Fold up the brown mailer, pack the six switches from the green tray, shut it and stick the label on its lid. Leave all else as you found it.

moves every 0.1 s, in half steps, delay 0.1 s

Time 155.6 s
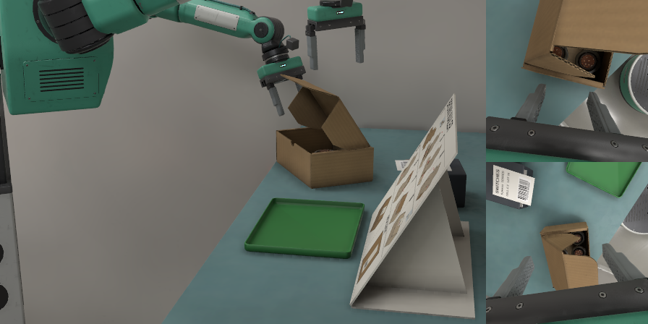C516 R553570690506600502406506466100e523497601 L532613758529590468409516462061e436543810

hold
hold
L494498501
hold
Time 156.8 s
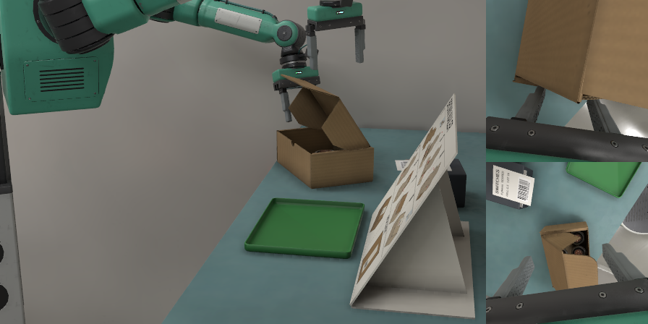C516 R553570690506600502406506466100e523497601 L537618753512594468405501467061e445545804

L511530506
L506528502500502500500
L500524500
L497526500
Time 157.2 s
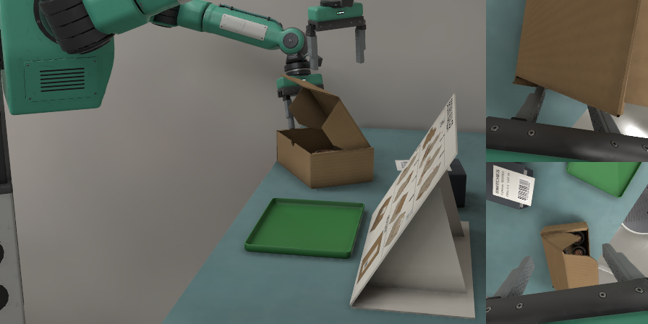C516 R553570690505600502406506466100e523497601 L539623754510594467405500470061e447548802

hold
L496524499
L496522499
hold
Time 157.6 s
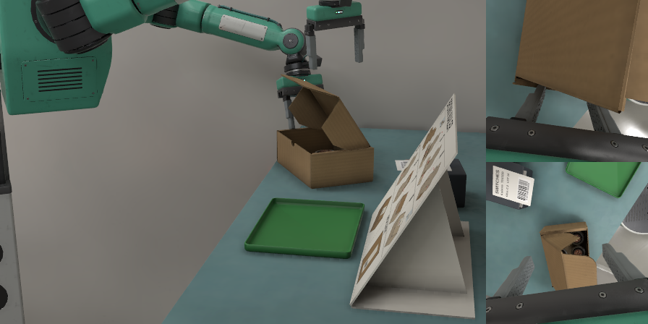C516 R552570690506600502406506466100e523497601 L539623754511593466404500470061e448549801

L496520499
hold
hold
R496514543499502502496
R494530585499502504492 L496518499
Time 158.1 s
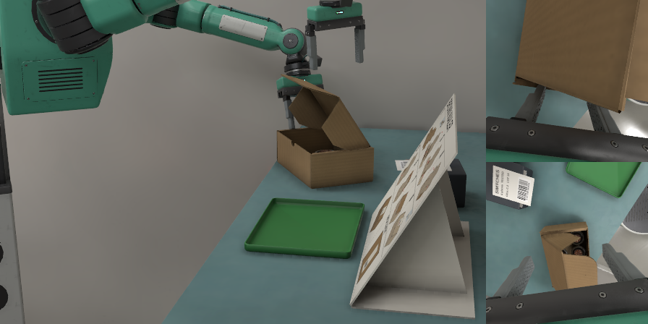C516 R552570690506600502406506466100e523498601 L539623754510593466404500470061e447549801

R492538606498502506500
R491536601498504506500
R484540587499504504500e491534598
R479542568499504502507
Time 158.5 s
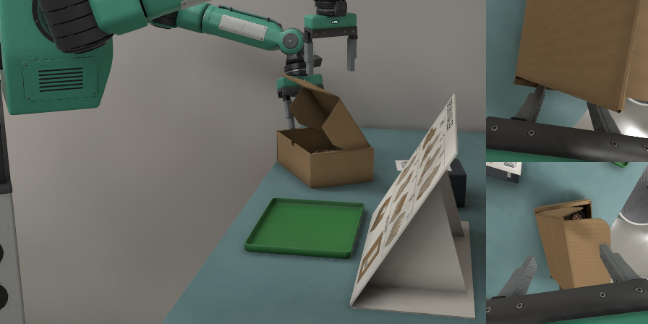C516 R551579713501600500405501469092e524505623 L539623754510593466404500470061e447549801

R471540533500502500500
R468538502502500501508
R467540487 L497520498
R470544486500500500507
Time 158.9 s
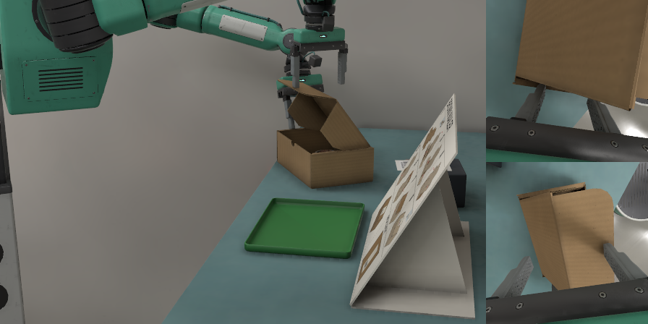C516 R545588719500600500405500470103e523509632 L539623754511593466404500470061e447549801

R481552492500500500500
R492558497501500498494 L496518499
R504550501502500494500
R513534503506500487483
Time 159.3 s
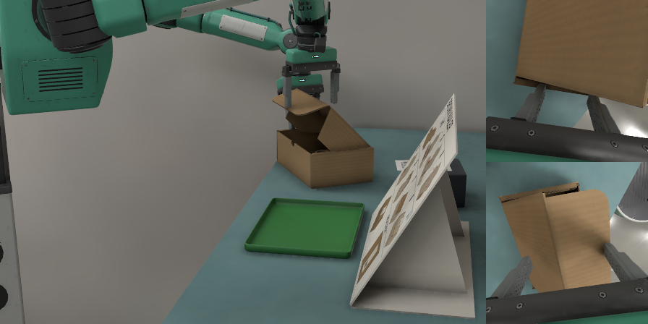C516 R541598717500600500405500470105e524514631 L539623754510593466404500470061e447549801

R515524504507500478500 L496520499
R513514503508498473484
R509512502507498478500e495482506
R507510501507500482488
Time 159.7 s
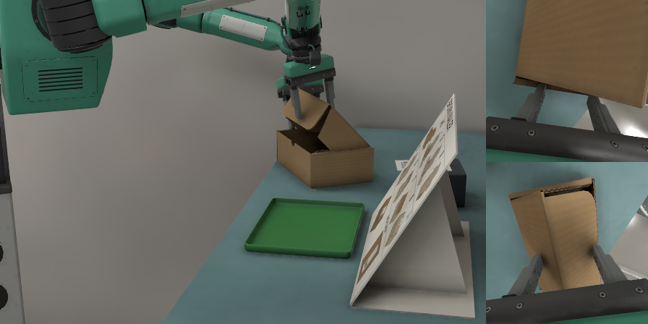C516 R544604718516599505406517470072e524513631 L539623754511593466405500470061e447549801

R503510500505500484500
R497512498504500485493
R498508499503500490495
R495508496501500496500
